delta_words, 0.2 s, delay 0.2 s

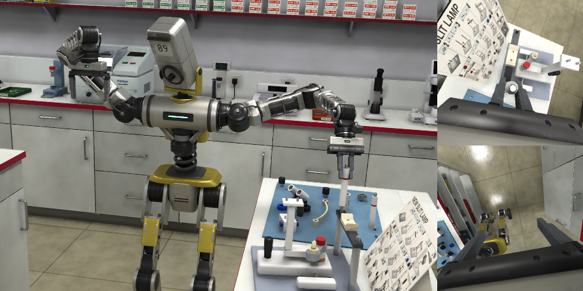R -431 363 1806, 0 100 0, -99 0 16, 110. L 428 546 1594, -1 86 -50, -100 -1 1, 20. Base. Camera 846, 1 28 96, 100 -4 0

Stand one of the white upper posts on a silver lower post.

R right 0 L down 9 tipaway 0 close 20 B500500500
